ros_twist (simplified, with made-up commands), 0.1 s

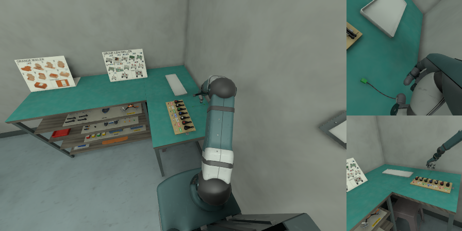R 690 -263 73, -7 -10 -99, 97 -24 -4, 11, tips 17 28 106, 17 66 108, 7 43 74. Base. Head -14 49. Camera 16 154 746, 64 -16 -75, -25 -97 0

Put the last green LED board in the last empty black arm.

twist: {linear: {x: 0.027, y: -0.158, z: -0.037}, angular: {x: -0.06, y: 0.03, z: -0.12}}
gripper: {position: 0.011}
thumb: {thumb_x: 0.000, thumb_y: 0.000, thumb_z: 0.000}
index: {index_x: 0.000, index_y: 0.000, index_z: 0.000}
middle: {middle_x: 0.000, middle_y: 0.000, middle_z: 0.000}
cmd_vel: {linear: {x: 0.000, y: 0.000}, angular: {z: 0.00}}
head: {pan: 0.00, tilt: 0.00}
